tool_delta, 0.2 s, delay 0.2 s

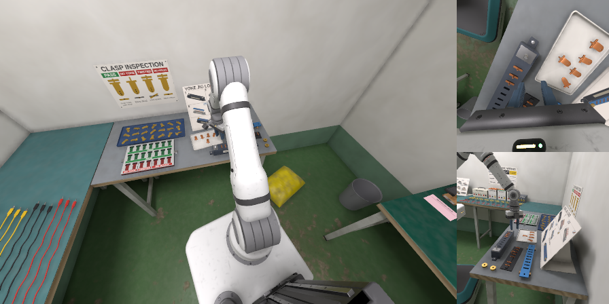R -52 664 676, 5 100 7, -77 0 64, 34. Camera 766, 0 77 64, 100 0 0

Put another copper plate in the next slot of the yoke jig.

R517558500492492438500
